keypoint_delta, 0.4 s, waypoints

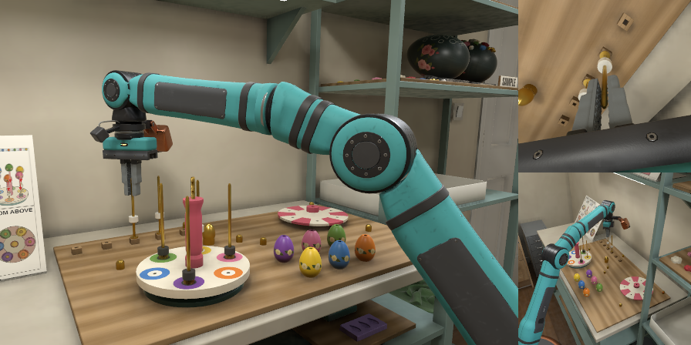R -290 179 861, 1 100 0, -97 1 22, 9. Base. Camera 318, 0 16 99, 100 -1 0

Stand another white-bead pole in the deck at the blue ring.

R500488500491499501509499497 B500500500
